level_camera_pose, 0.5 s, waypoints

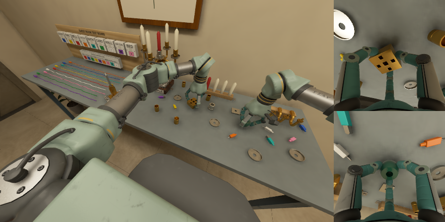R 407 465 348, 0 100 0, -90 0 43, 38, tips 0 -27 146, 24 14 146, -23 13 146. L 170 466 507, 0 100 0, 86 0 52, 50, tips 0 24 145, 33 -17 146, -34 -18 146. Base. Camera 495, 0 73 68, 100 0 0
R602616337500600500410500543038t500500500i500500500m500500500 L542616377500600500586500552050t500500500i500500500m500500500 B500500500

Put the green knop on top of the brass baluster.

R576601332500600500402500519023t500513495i484490493m515490493 L523593373500600500588500548036t500493497i482506495m518507495
